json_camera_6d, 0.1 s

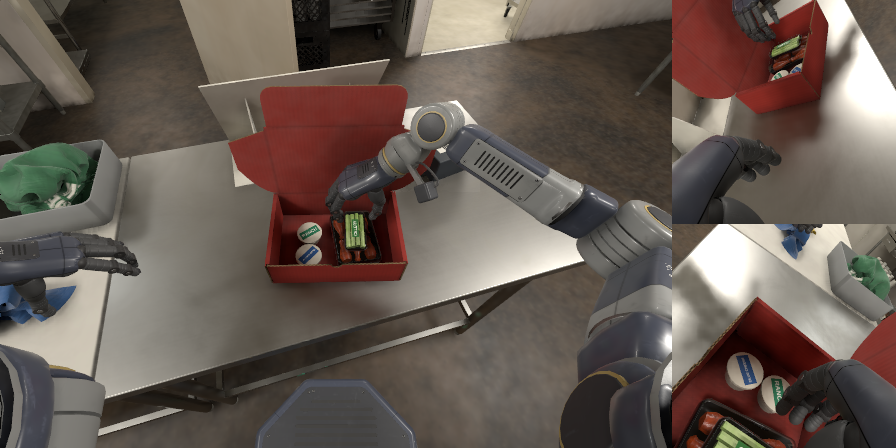R 41 -18 611, 0 57 82, -100 2 -2, 52, tips 15 13 124, 21 80 126, 4 80 125, -12 81 122, -27 82 109. L -395 106 481, 0 57 82, -82 47 -32, 96, tips 15 16 121, 21 -110 122, 4 -110 123, -13 -111 120, -28 -108 99. Base. Head 0 55. Camera 604, 0 -57 -82
{"right": {"position": [0.041, -0.018, 0.611], "rotation": [0.022, 0.823, -0.568, -1.000, 0.016, -0.015], "gripper": 0.052, "thumb": [0.015, 0.013, 0.124], "index": [0.021, 0.080, 0.126], "middle": [0.004, 0.080, 0.125], "ring": [-0.012, 0.081, 0.122], "little": [-0.027, 0.082, 0.109]}, "left": {"position": [-0.395, 0.106, 0.481], "rotation": [0.575, 0.672, -0.467, -0.818, 0.475, -0.324], "gripper": 0.096, "thumb": [0.015, 0.016, 0.121], "index": [0.021, -0.110, 0.122], "middle": [0.004, -0.110, 0.123], "ring": [-0.013, -0.111, 0.120], "little": [-0.028, -0.108, 0.099]}, "base": [0.000, 0.000, 0.000], "head": [0.001, 0.961]}

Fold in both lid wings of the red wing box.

{"right": {"position": [0.041, -0.033, 0.590], "rotation": [0.022, 0.822, -0.569, -1.000, 0.016, -0.015], "gripper": 0.052, "thumb": [0.015, 0.014, 0.124], "index": [0.021, 0.080, 0.126], "middle": [0.004, 0.080, 0.125], "ring": [-0.012, 0.081, 0.122], "little": [-0.027, 0.082, 0.109]}, "left": {"position": [-0.394, 0.106, 0.481], "rotation": [0.575, 0.672, -0.467, -0.818, 0.474, -0.325], "gripper": 0.096, "thumb": [0.015, 0.017, 0.120], "index": [0.021, -0.110, 0.122], "middle": [0.004, -0.109, 0.124], "ring": [-0.013, -0.110, 0.120], "little": [-0.028, -0.108, 0.099]}, "base": [0.000, 0.000, 0.000], "head": [0.002, 0.961]}
